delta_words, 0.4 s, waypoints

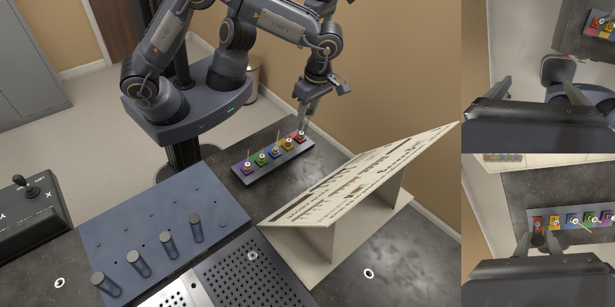R 220 529 595, 0 100 0, -82 0 -58, 35. L 265 426 848, 0 100 0, -74 0 -67, 110. Base. Camera 664, 0 77 64, 100 0 0

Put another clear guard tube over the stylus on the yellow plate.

R left 9 up 63 near 10 tipaway 0 open 4 L right 0 tipaway 0 B500500500
